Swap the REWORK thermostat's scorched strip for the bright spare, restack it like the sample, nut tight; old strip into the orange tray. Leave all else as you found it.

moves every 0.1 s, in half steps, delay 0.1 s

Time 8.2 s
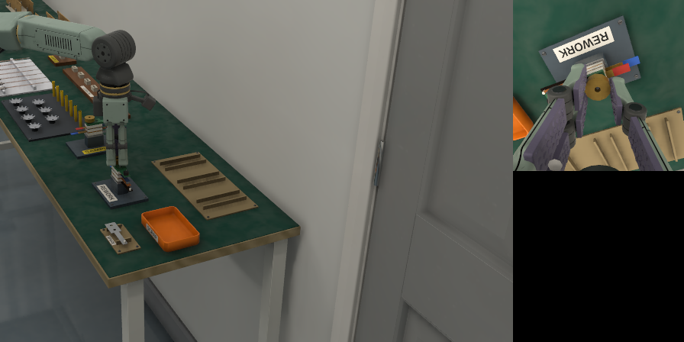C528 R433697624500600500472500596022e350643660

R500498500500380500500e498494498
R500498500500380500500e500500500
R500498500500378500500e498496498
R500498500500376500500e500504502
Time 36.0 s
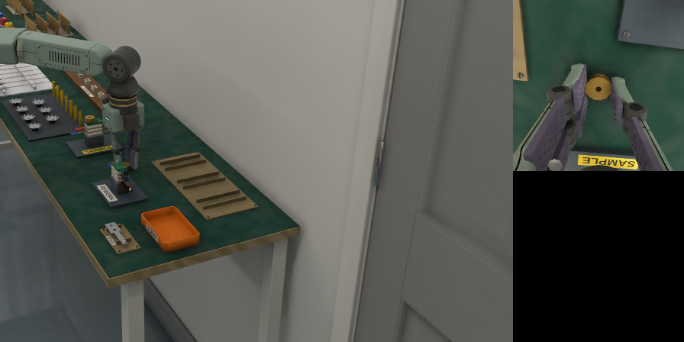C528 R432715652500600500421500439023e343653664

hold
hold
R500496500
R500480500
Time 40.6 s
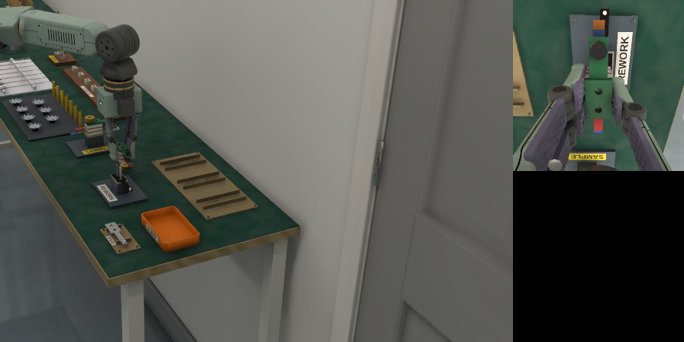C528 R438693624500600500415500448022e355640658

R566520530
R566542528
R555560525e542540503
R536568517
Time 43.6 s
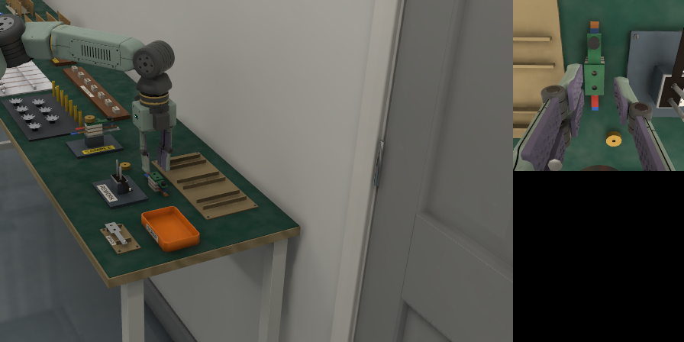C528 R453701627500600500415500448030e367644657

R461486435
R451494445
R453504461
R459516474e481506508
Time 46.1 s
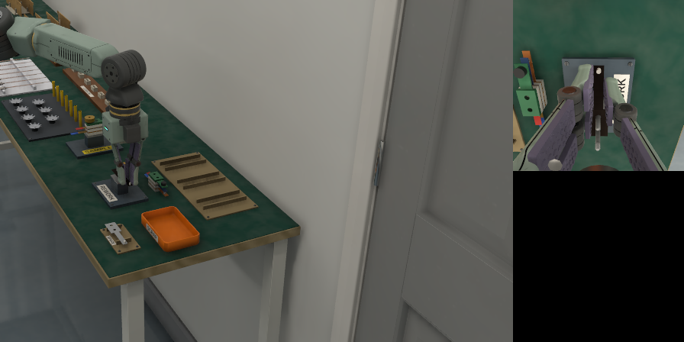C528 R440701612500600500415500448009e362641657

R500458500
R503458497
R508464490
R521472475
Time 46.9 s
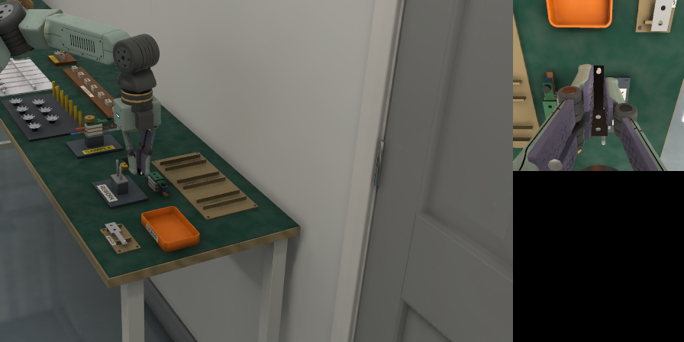C528 R451692599500600500414500448009e377637649

R570534419
R569540421
R562542429
R547540444e557528463
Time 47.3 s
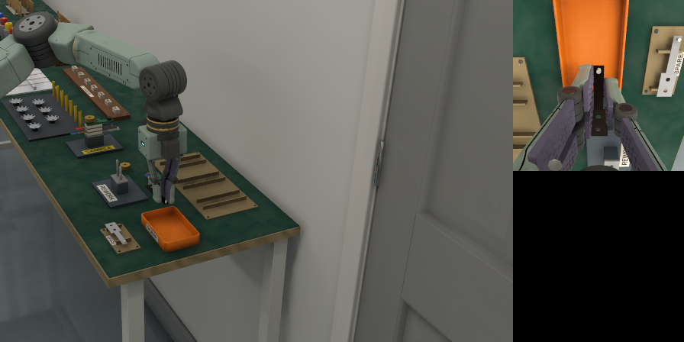C528 R464699584499600500414499449009e391638640

R529540465
R513532487
hold
hold
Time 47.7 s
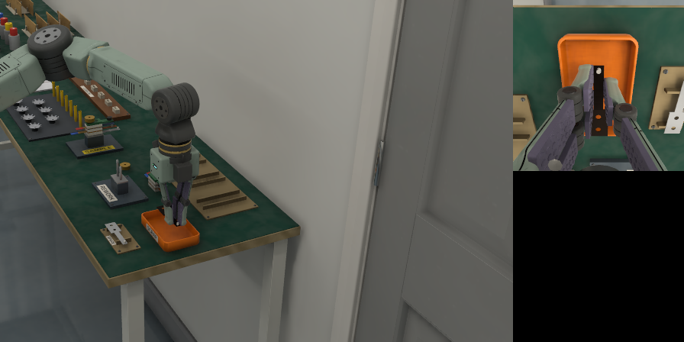C528 R470706578500600500414500449009e399643635

R500500500
hold
R500506500
R500518500
R500528500
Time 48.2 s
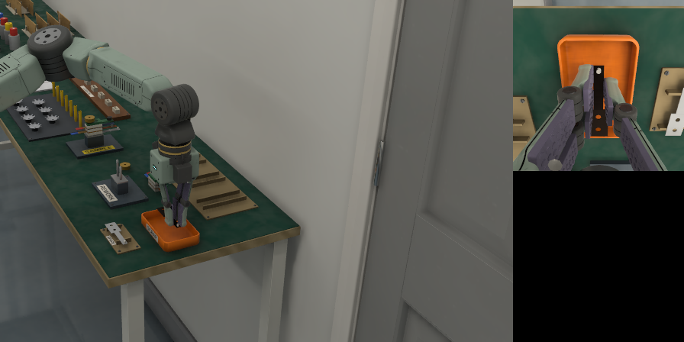C528 R470707578500600500414500449009e399644635

R502532500
R500530502
R500522500
R500514500
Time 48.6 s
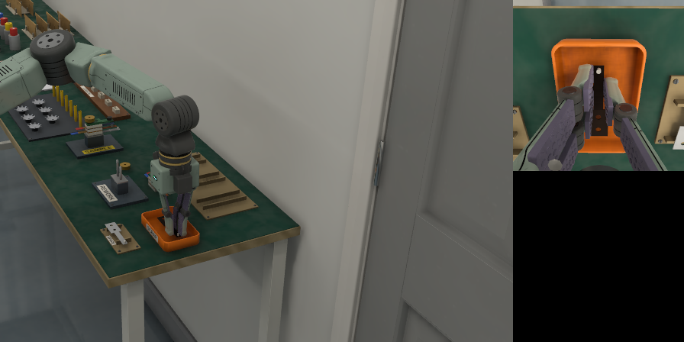C528 R470713578500600500414500449009e400647636

hold
hold
hold
R500500500500500500523
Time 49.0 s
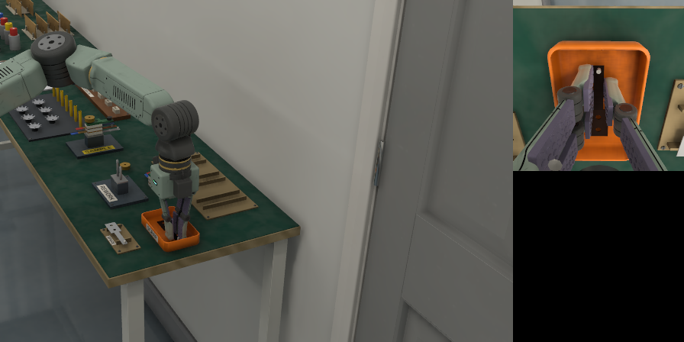C528 R470715578500600500414500449009e400647636

hold
hold
hold
hold
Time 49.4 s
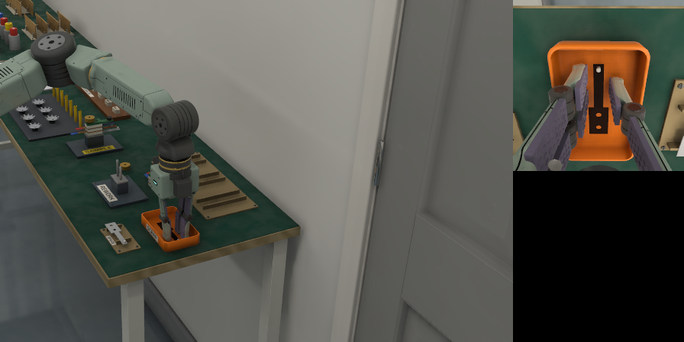C528 R470715578500600500414500449025e400647636

hold
R500492500
R500472500
R496454501
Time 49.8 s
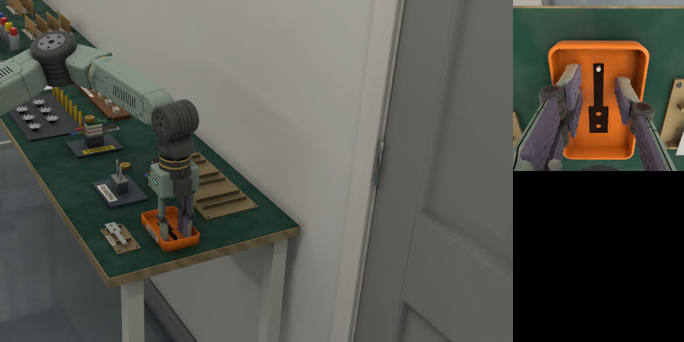C528 R470714578500600500414500449032e400647636

R490446500
R473456500
R446476498
R420494497
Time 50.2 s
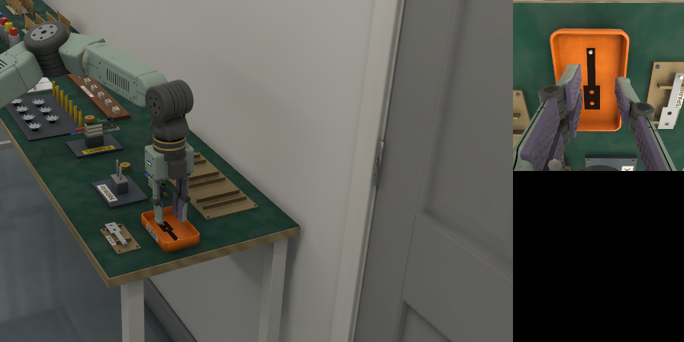C528 R463704578500600500414500449032e395640637

R403498499
R402500499e434452525
R416506498e436432506
R438514497e449438493
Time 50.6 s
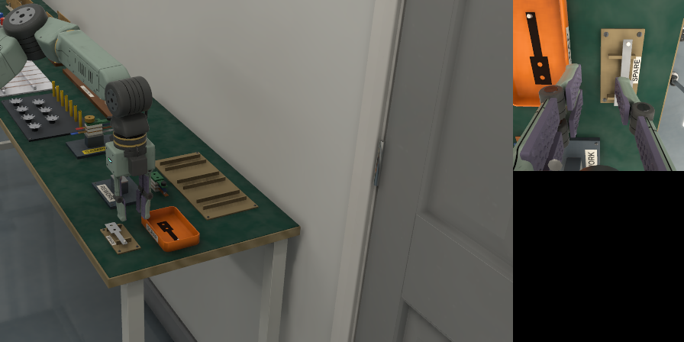C528 R444704577501600500414501449032e382631642

R465522498e474464492
R485524499e492484493
hold
R500504500
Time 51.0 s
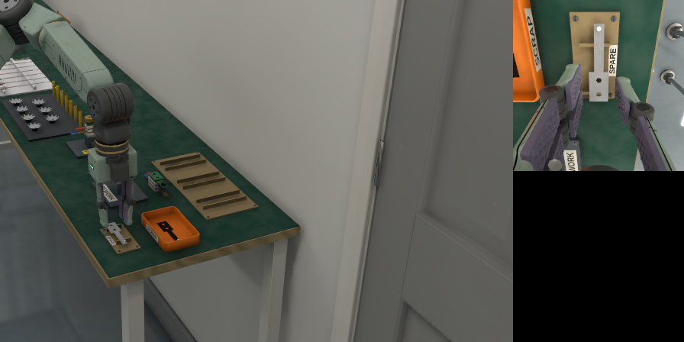C528 R439708577500600500414500449032e379626641

hold
hold
R503512497e505498495
R505522495e510496490
R505524495e510496490
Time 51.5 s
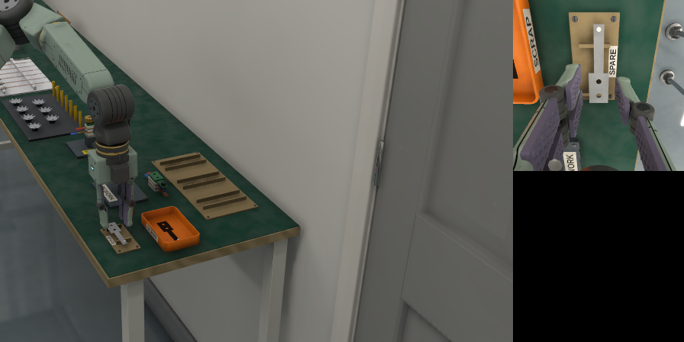C528 R440709577500600500414500449032e380625640

R502520498e505500497
Re502500500
R500504502
hold
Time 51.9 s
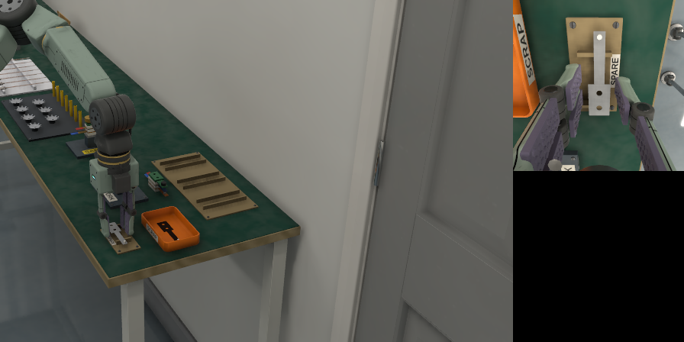C528 R440713576500600500414500449032e381625639

hold
hold
hold
R500500498
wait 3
R500500500500500500481
hold
hold
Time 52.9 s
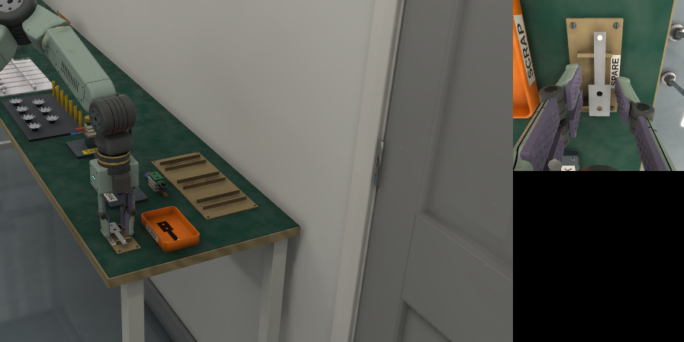C528 R440713576500600500414500449031e381625639

hold
hold
hold
hold
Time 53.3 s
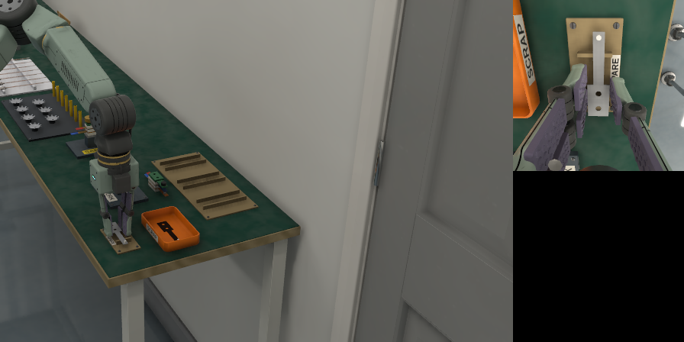C528 R440713576500600500414500449022e381625639

hold
R498490500
R498472500e491498504
R497458513500498500500e483508516
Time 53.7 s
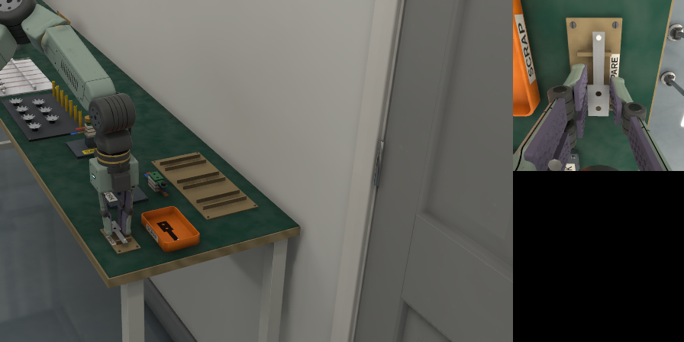C528 R440710576500600500414500449021e380625640

R496452536e475528536
R495452559e469552554
R494454575e466566559
R494456583e457546546
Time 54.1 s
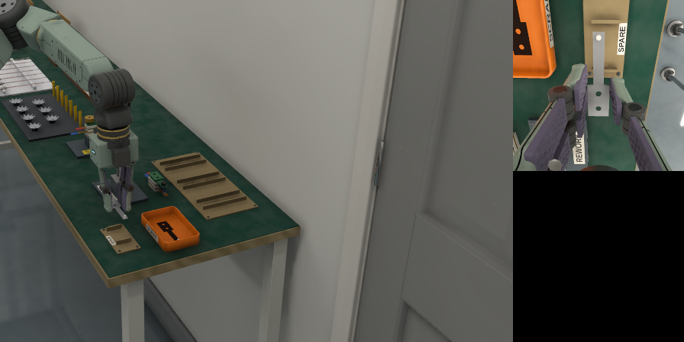C528 R439700587500600499415500448021e373634650

R493458588e448518532
R491464590e446506524
R492476592
R492490586
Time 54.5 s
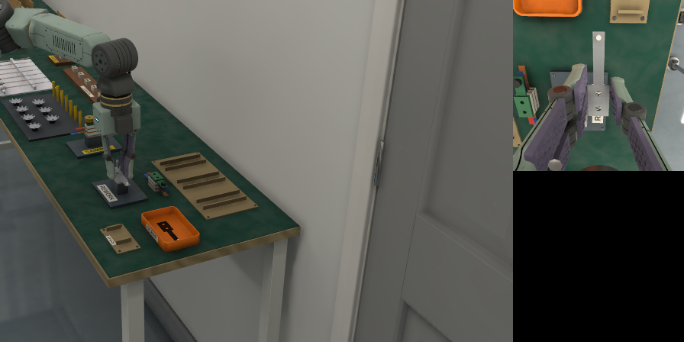C528 R437692606500600499415500448021e361637656

R494500573
R495508552
R498516529
R501516512
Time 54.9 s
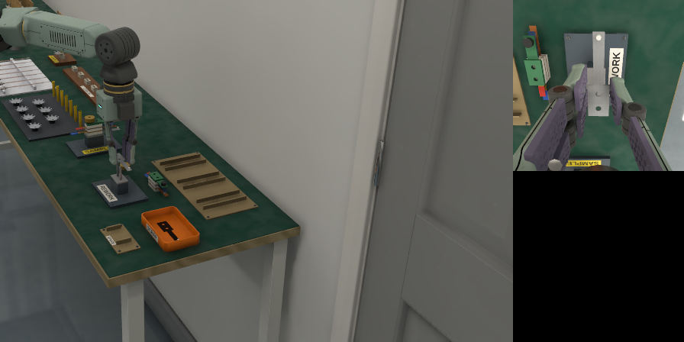C528 R436694618500600500415500448021e355640658

hold
hold
R500500498
hold
R500502500
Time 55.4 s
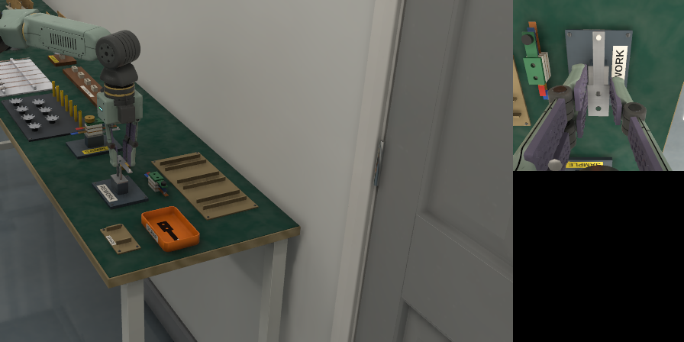C528 R436695618500600500415500448021e355640659

R498504500
R498504498
hold
R500502500
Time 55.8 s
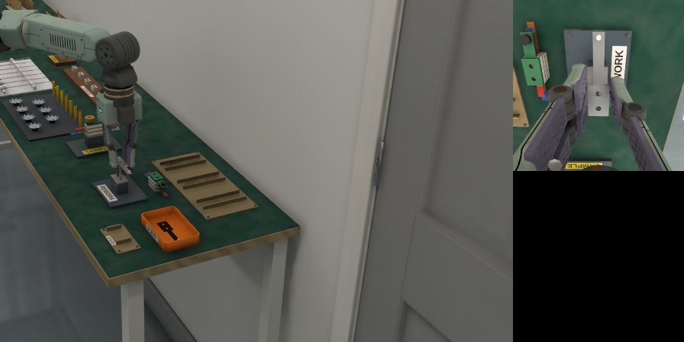C528 R436696618500600500415500448021e355640659

hold
R500504500
hold
R500504500
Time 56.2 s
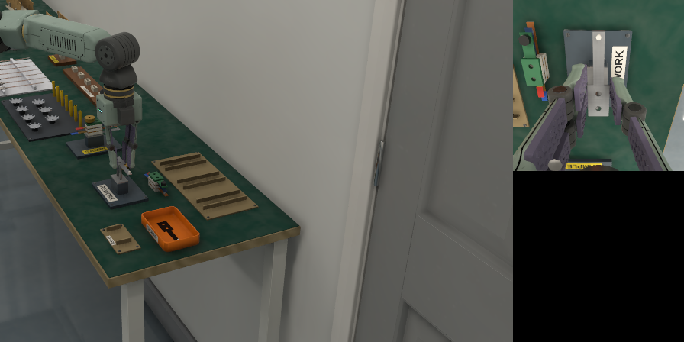C528 R436696618500600500415500448021e355640659

R500506500
R500508500
R500510500
R500508500
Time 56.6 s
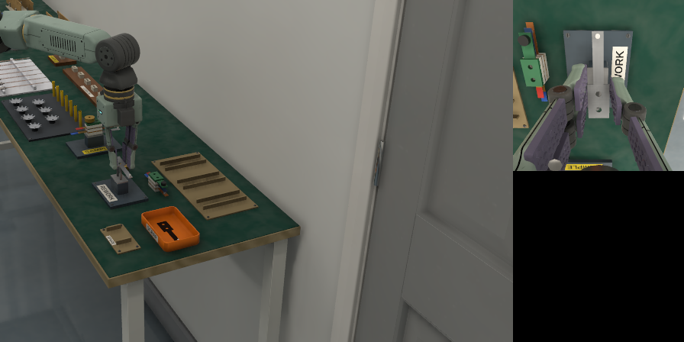C528 R436697618500600500415500448021e355641659

R500506500
hold
R498504500
R498504498
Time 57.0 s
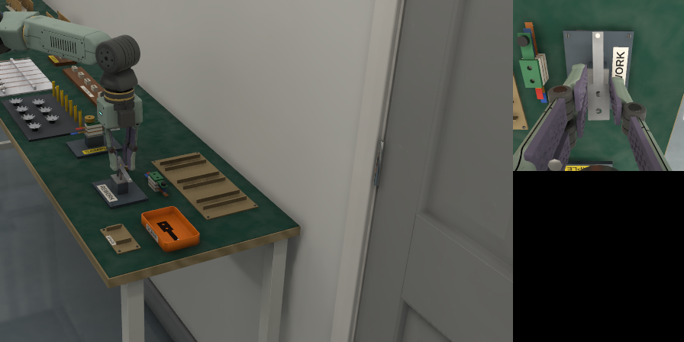C528 R436697618500600500415500448021e355641659

R500504498
R500504498
R500504500500500500490
R500504500
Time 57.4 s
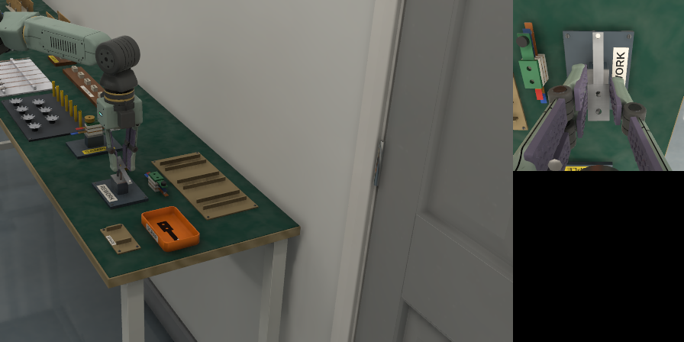C528 R436698618500600500415500448021e356641659

R500504500
R500506500
R500508500
R500510498
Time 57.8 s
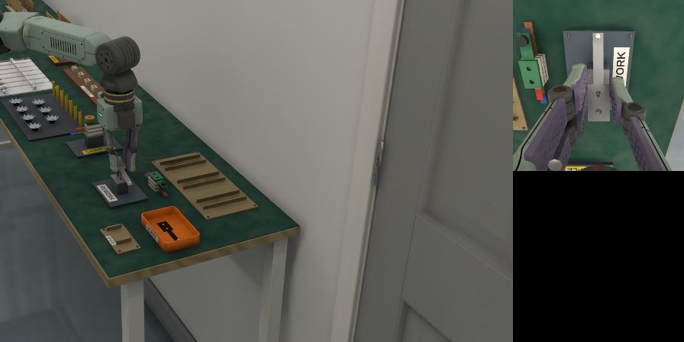C528 R436698618500600501415500448021e356641659

R500500500
hold
hold
R500500498
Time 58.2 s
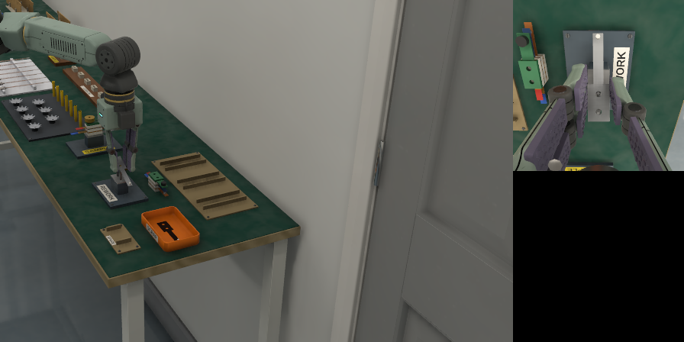C528 R436698618500600500415500448021e355641659

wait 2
R500496498
R500490498
R500486498
R500484500
R502482491
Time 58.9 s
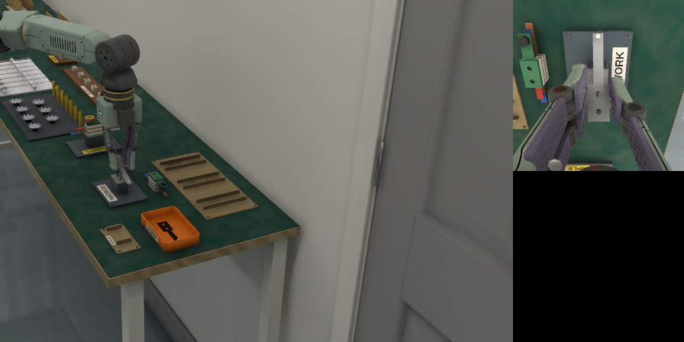C528 R436697618500600500415500448021e355640659

R503480479
R506488454
R509500430
R513510409
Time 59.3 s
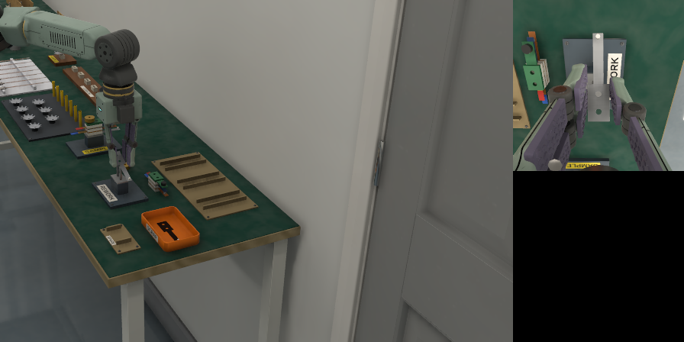C528 R437693611500600500415500448021e360637656

R514514397498498500500e566496475
R514522395e580524480
R512530399e574510471
R512540407e551452446
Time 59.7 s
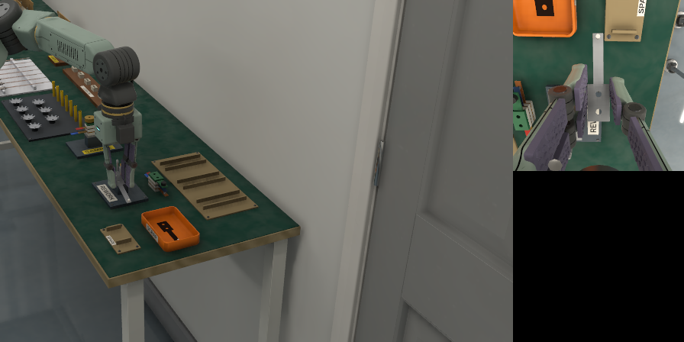C528 R440697590500600500415500447021e376638650

R511544422e529412428
R507546449e518430441
R505546476e512470469
R503536495e506496490
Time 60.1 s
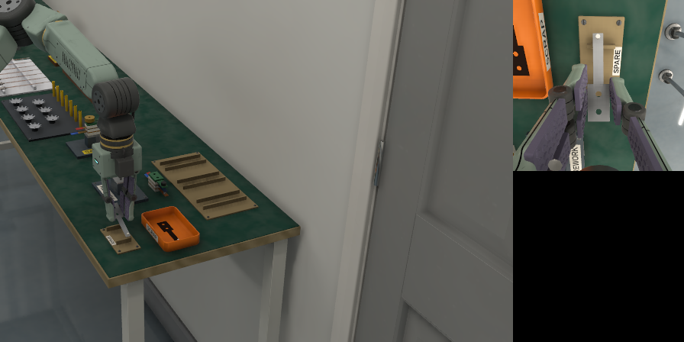C528 R442707576500600500415500447021e381625639

R502522500e503500497
R500514502500502500500e504500499
R500514502e504500499
R500512502
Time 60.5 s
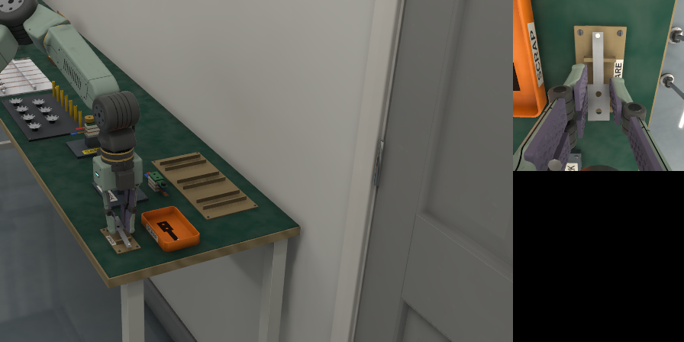C528 R442711575500600500415500448021e382625638

hold
hold
R500502500500500500510
R500502500500500500509
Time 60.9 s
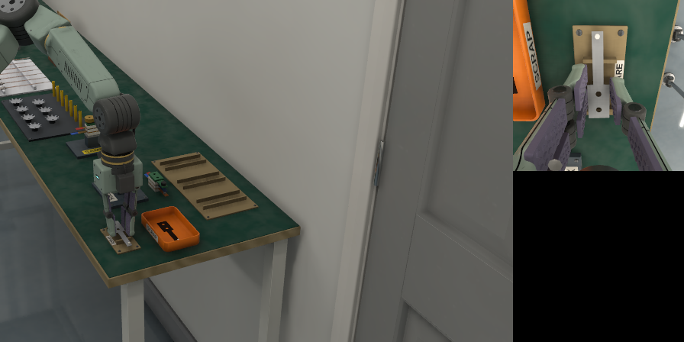C528 R442712576500600500415500448021e382625638

hold
hold
hold
R497500505
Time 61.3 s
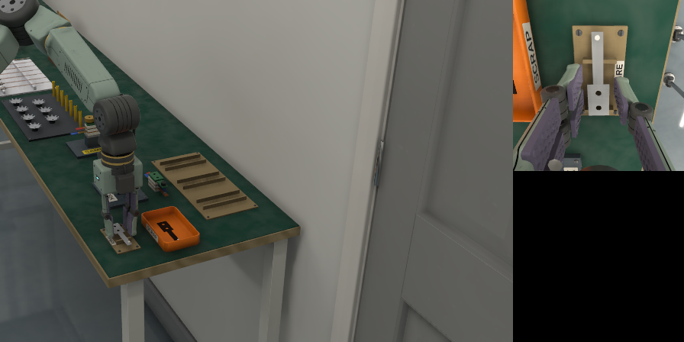C528 R442712576500600500415500448030e382625638

R496502509500498500500
hold
R498502502
hold
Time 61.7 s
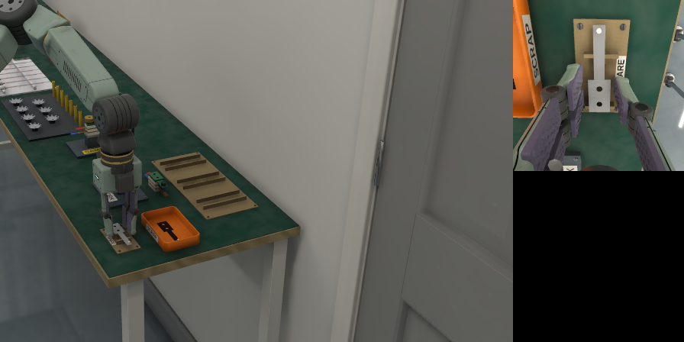C528 R441713577500600500415500447030e381625639

hold
R500500500500500500483
hold
hold
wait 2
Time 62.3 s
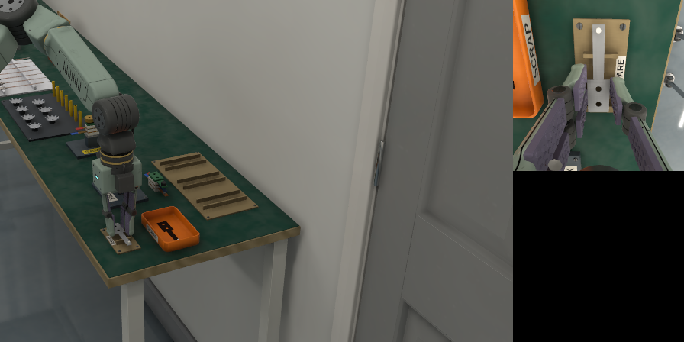C528 R441713577500600500415500447022e381625639

hold
hold
hold
R500496500
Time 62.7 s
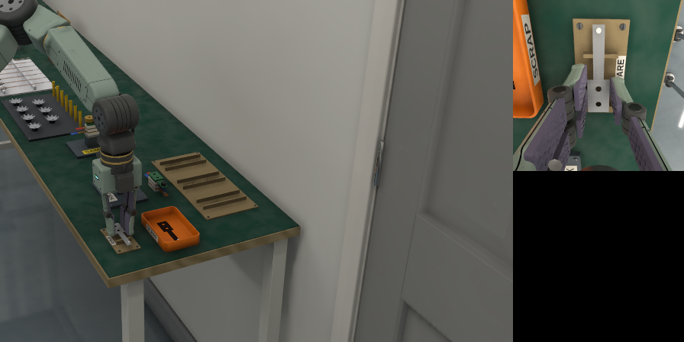C528 R441713577500600500415500447022e381625639

R498480500e494498501
R497464507502500500500e488500509
R495456526e477516528
R494452548500500500500e469538546
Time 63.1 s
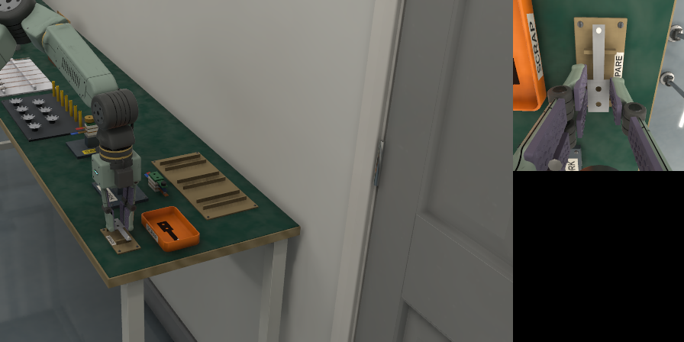C528 R441708578500600500415500447021e378626642

R490454568e464562561
R490454582e457558557
R489456588e448532542
R489460588e444510527
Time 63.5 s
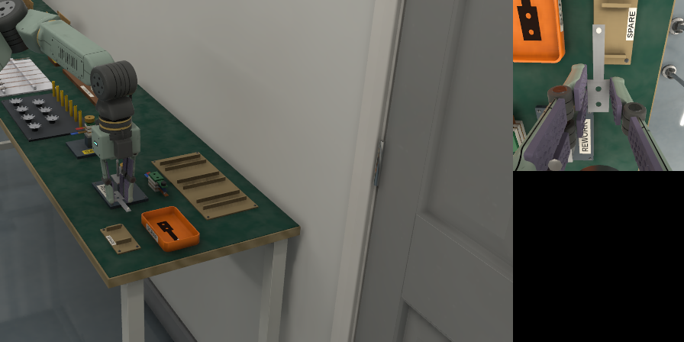C528 R439699590501600500415500447021e372635651

R487470591
R488484593
R490494584500502500500
R492504565
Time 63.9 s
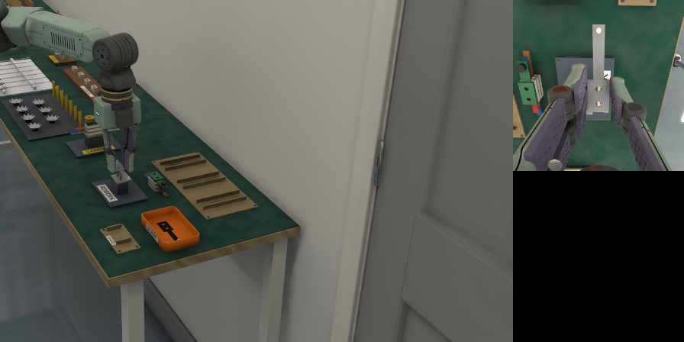C528 R437692612500600500415500447021e357638657

R495512540
R498518519
hold
hold
